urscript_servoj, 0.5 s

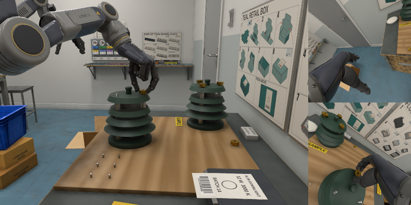R joints 44 21 -68 95 -16 -94 75, 475 -238 190, -1 0 -100, 60 -80 0, 22, tips 17 29 125, 24 65 126, 7 67 126, -10 43 56, -22 42 51. L joints 18 9 0 119 11 -92 -14, 435 274 289, 0 0 -100, -100 0 0, 96, tips 15 12 123, 21 -106 124, 4 -106 125, -13 -107 122, -28 -104 102. Torso joints 758. Base. Camera 68 -813 321, 60 76 -25, 79 -62 0
servoj([0.7702, 0.3677, -1.1894, 1.6570, -0.2871, -1.6482, 1.3047]) # right
rq_move(196) # right
set_thumb([0.017, 0.029, 0.125]) # right
set_index([0.024, 0.065, 0.126]) # right
set_middle([0.007, 0.067, 0.126]) # right
set_ring([-0.010, 0.043, 0.056]) # right
set_little([-0.022, 0.042, 0.051]) # right
servoj([0.3101, 0.1525, 0.0081, 2.0714, 0.1888, -1.6022, -0.2521]) # left
rq_move(0) # left
set_thumb([0.015, 0.012, 0.123]) # left
set_index([0.021, -0.106, 0.124]) # left
set_middle([0.004, -0.106, 0.125]) # left
set_ring([-0.013, -0.107, 0.122]) # left
set_little([-0.028, -0.104, 0.102]) # left
set_torso([0.758])
set_base([0.000, 0.000, 0.0000])

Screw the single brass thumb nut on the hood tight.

servoj([1.3958, 0.4103, -1.5196, 1.7675, 0.3394, -1.1328, 0.1255]) # right
rq_move(186) # right
set_thumb([0.016, 0.027, 0.125]) # right
set_index([0.024, 0.067, 0.126]) # right
set_middle([0.007, 0.069, 0.126]) # right
set_ring([-0.010, 0.042, 0.060]) # right
set_little([-0.022, 0.041, 0.054]) # right
servoj([0.3081, 0.1542, 0.0064, 2.0672, 0.1858, -1.5998, -0.2499]) # left
set_base([0.000, 0.000, 0.0003])
